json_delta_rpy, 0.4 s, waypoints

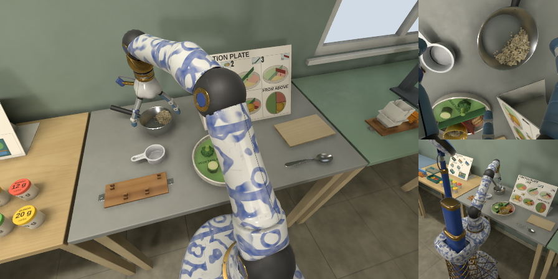R 615 188 148, 11 3 -99, 63 -77 5, 142, tips 0 -92 140, 80 46 140, -80 46 140. Base. Head -15 49. Camera 15 131 633, 63 -17 -76, -26 -97 0

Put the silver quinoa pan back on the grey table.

{"done": true}
